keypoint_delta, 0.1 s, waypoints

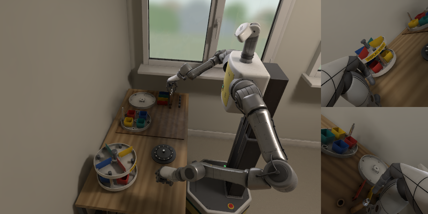R 115 971 1553, 0 100 0, -99 1 12, 16, tips 15 28 134, 17 74 135, 6 47 80, -11 43 71. L 36 978 670, -20 98 8, 90 21 -38, 12, tips 16 -31 122, 18 -72 124, 7 -47 80, -11 -43 71. Base. Camera 1129, 1 59 80, 100 -2 0

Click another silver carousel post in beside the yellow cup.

R500500500495500501504500500t500499500i500501500m500500500r500500500 L499501499505500499497499503t500501500i499501500m500499500r500500499 B500500500
